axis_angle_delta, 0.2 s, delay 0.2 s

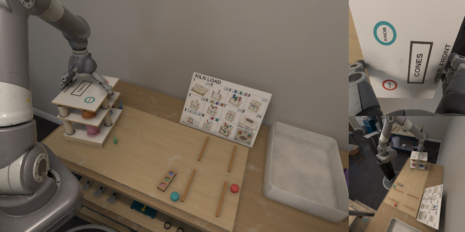R 460 362 1081, -2 1 -100, -49 87 1, 152, tips 0 -111 163, 30 107 167, 0 107 168, -30 106 168. Base. Camera 56 -460 1711, 59 44 -67, 66 -75 8

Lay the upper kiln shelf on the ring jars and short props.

position: -0.1 0.0 -0.6; rotation: 0.89 -0.34 0.30 0.1; thumb: 0.0 1.9 1.0; index: 0.0 -1.0 0.5; middle: 0.0 -1.1 0.6; ring: 0.0 -1.0 0.5
base: 0.0 0.0 0.0
